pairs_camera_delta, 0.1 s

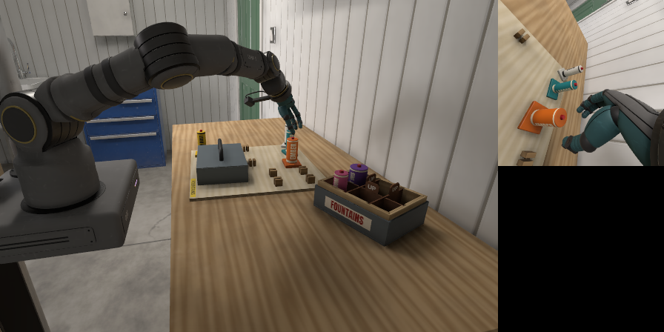R 135 -112 889, 38 90 22, 35 -36 86, 46, tips 13 10 105, 18 69 105, 3 69 106. Base. Camera 370, -1 -92 -39

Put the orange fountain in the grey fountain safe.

position x=-6 y=-4 z=+9 rotation rx=-0.4 ry=-2.6 rz=-1.7 grip=+1 thumb thumb_x=+0 thumb_y=+0 thumb_z=+0 index index_x=+0 index_y=+0 index_z=+0 middle middle_x=+0 middle_y=+0 middle_z=+0 | base forward=+0 left=+0 turn_left=+0.0
